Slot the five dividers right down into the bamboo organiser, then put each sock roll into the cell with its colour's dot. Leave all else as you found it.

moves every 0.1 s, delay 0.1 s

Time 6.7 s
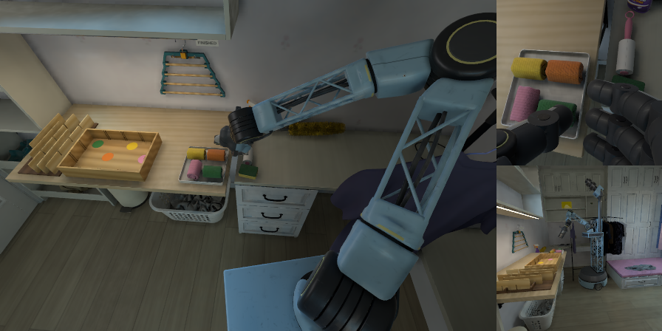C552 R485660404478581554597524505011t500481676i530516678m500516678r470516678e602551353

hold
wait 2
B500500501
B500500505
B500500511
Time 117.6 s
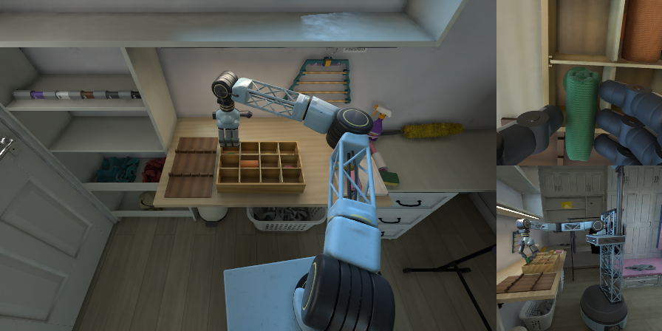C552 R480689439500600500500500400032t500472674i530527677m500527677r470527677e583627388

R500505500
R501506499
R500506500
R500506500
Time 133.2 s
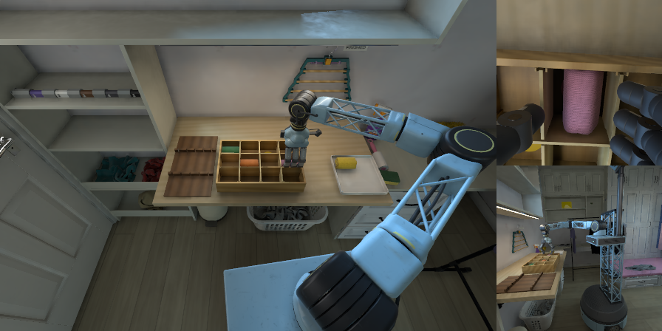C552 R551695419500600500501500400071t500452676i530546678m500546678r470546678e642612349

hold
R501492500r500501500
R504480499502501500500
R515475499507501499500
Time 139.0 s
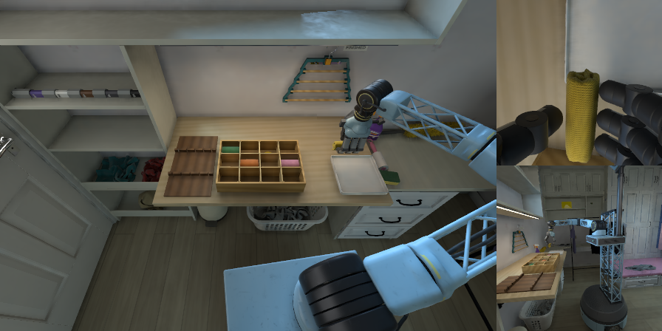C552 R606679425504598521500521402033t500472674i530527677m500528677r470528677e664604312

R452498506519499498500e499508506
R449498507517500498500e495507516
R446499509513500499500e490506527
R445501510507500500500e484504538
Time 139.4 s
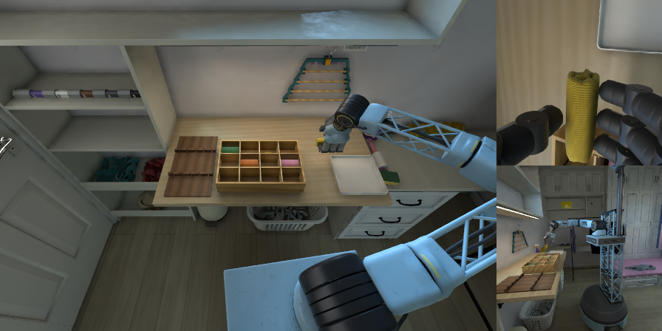C552 R586677428507589546502546411032t500472674i530527677m500527677r470528677e663606315

R445502510501500500500e478501546
R446502511495499501500e471498551
R446504512488499502500e465495554
R449505512484500503500e461497554
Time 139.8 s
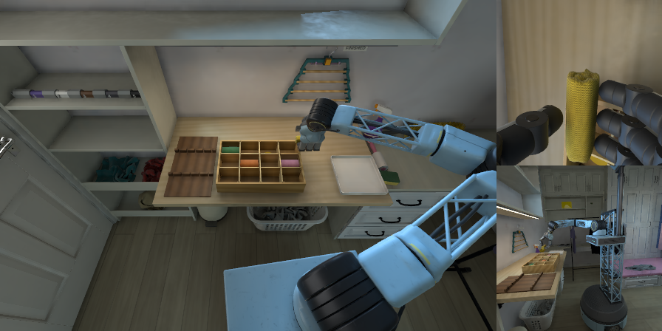C552 R563678432506587549502549413032t500472674i530527677m500527677r470528677e654607333

R453505511482500502500e461500550
R457504511481500502500e459502547
R459505511481500503500e458506544
R461505510482500503500e460510539
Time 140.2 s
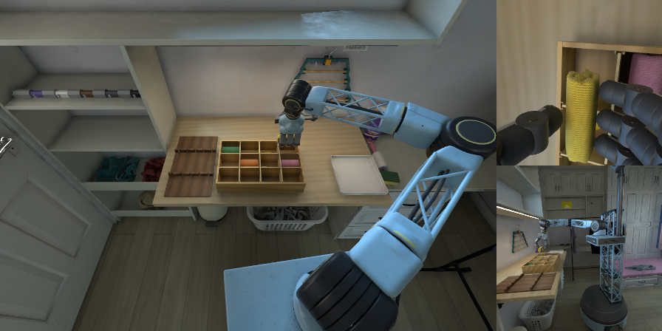C552 R543680436504597526500526403032t500472674i530527677m500527677r470528677e637606354

R465505508484499502500
R473507506488499502500
R484511504493500501500
R494510502
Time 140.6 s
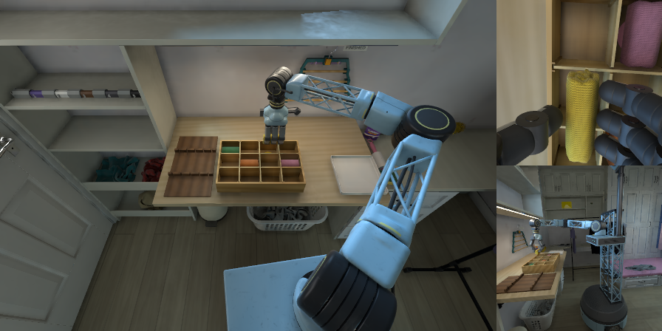C552 R529683439501600503501503400032t500472674i530527677m500527677r470528677e622610368

R499505500
R500501500500500500500
hold
hold
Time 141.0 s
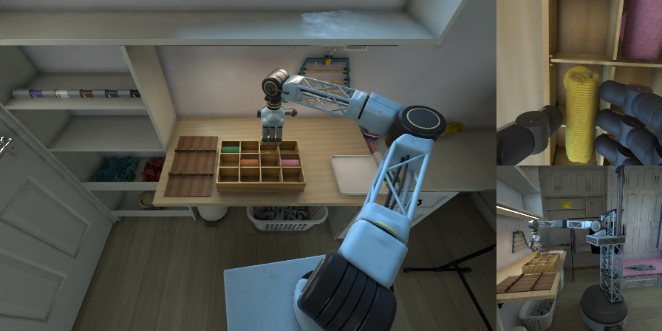C552 R527686439500600500500500400032t500472674i530527677m500527677r470528677e619611370

R500501500
R500503499
R500506500500500501500
R501506500
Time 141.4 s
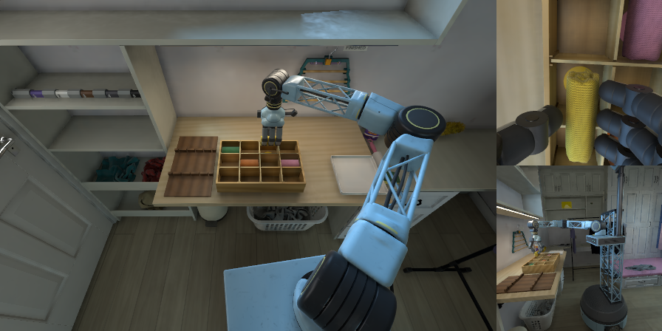C552 R527687439500600500500500400032t500472674i530527677m500527677r470528677e619612370

R501506500
R500506500
R499506500
R500506500
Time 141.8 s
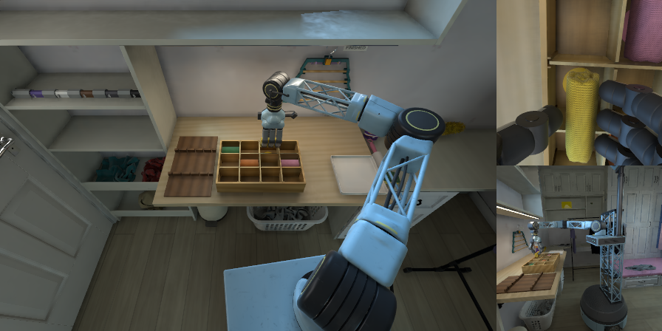C552 R527689439500600500500500400032t500472674i530527677m500527677r470528677e620613370

R500505500t500523492i500486496
R500505500
R500505500
R500506499
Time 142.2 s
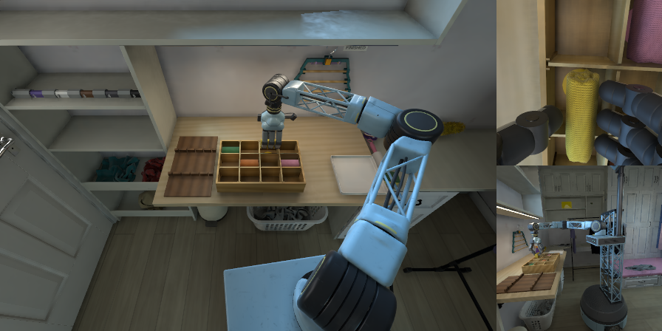C552 R527692439500600500500500400032t500472674i530527677m500527677r470528677e620614370

R500506499
R500505500
hold
hold
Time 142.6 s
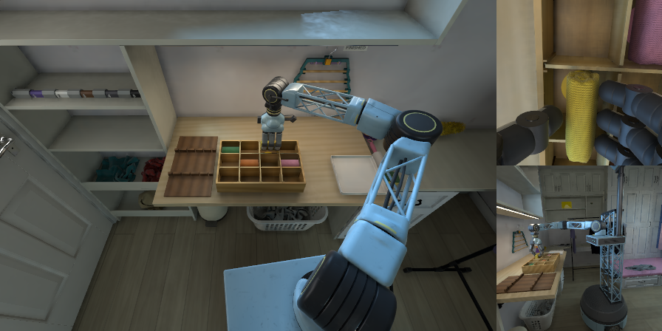C552 R527694439500600500500500400032t500472674i530527677m500527677r470528677e620615370

hold
R500500500t500515496i500491498m500491498r500492498e499504501
R500501500t500502500i500498500m500498500r500499500
R500502500t500499500i500501500m500501500r500501500
hold
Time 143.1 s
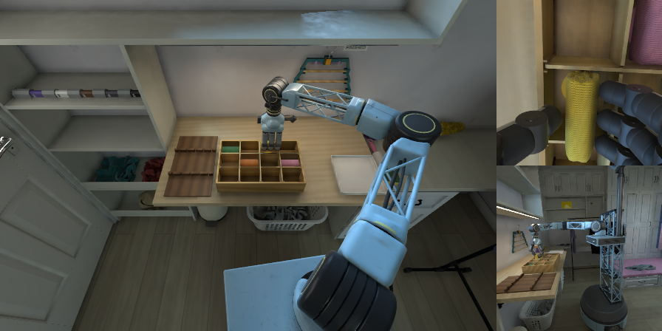C552 R527694439500600500500500400034t500470675i530528677m500528677r470528677e620616370

R500501500t500501499i500501500m500501500r500501500
R500501500t500501499
Rt500498499i500503499m500503499r500503499
Rt500493500i500509500m500509500r500509500
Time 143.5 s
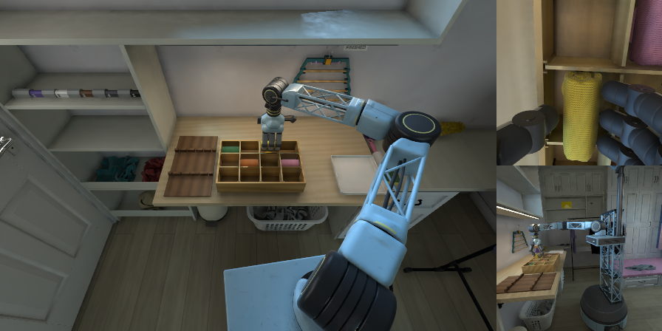C552 R527695439500600500500500400040t500468675i530530678m500530677r470531677e620616370

Rt500487500i500514500m500514500r500514500
Rt500485501i500514501m500514501r500513501
Rt500486501i500512501m500512501r500511501
Rt500490501i500509501m500508501r500508501
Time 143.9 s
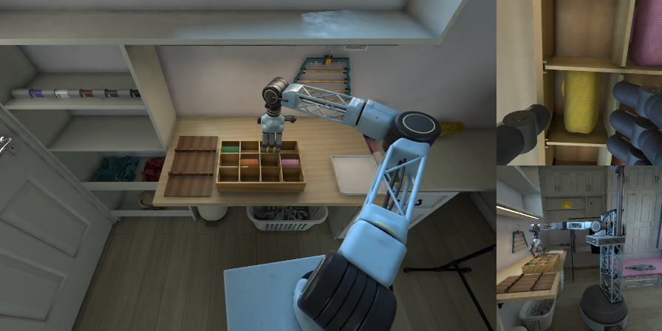C552 R527695439500600500500500400063t500457675i530543678m500543677r470543677e620617370

Ri500505500m500505500
Rr500503500
R500492500t500498500
R500481499
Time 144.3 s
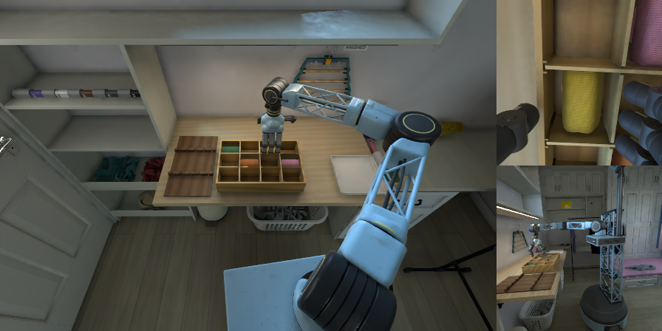C552 R527695439500600500500500400080t500448676i530551678m500551678r470551678e620616370

R500470496502500500500
R501465491506500500500e512482489
R502466484511500501500
R503470479515500502500
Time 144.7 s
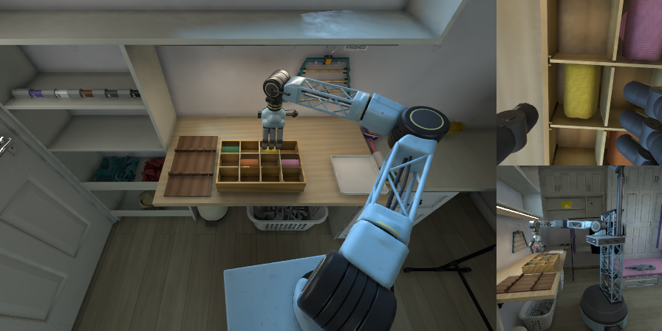C552 R528684438499600504500504400081t500447676i530551678m500551678r470551678e622610368

R503474477516500502500
R502475476517500502500
R502475477517500502500e526488472
R503475477517500503500
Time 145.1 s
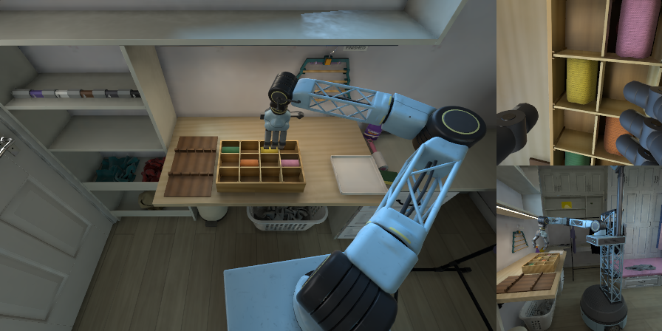C552 R529673430497596527500527404081t500447676i530551678m500551678r470551678e633602357

R503478479515500502500
R502481482513500502500
R501485486510499501500
R502489490507500501500
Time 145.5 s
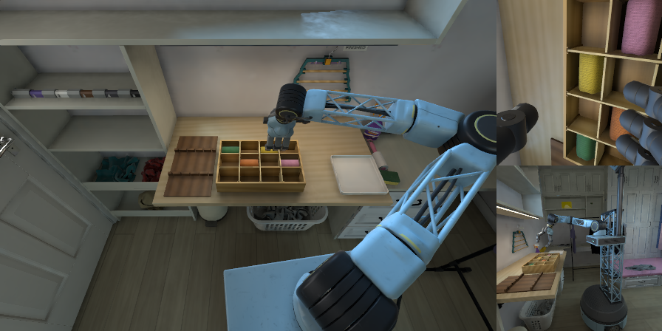C552 R529662422494588548498548412081t500447676i530551678m500551678r470551678e642598347

R501494494
R499498498501500500500
hold
hold
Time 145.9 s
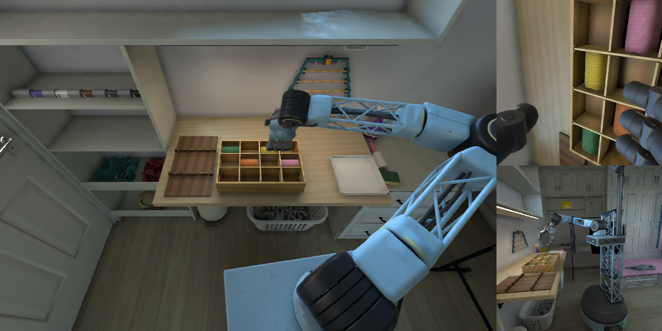C552 R530659419493584554498554416081t500447676i530551678m500551678r470551678e644597344

hold
hold
hold
hold
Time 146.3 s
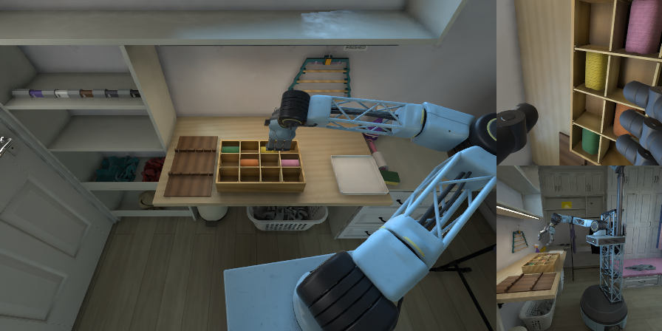C552 R530659419493584554498554416081t500447676i530551678m500551678r470551678e644597344

hold
hold
hold
hold
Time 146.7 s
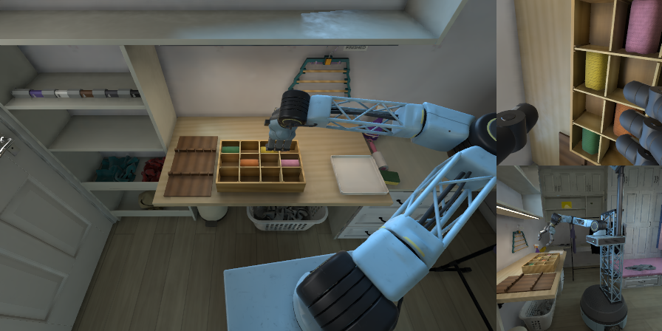C552 R530659419493584554498554416081t500447676i530551678m500551678r470551678e644597344

done
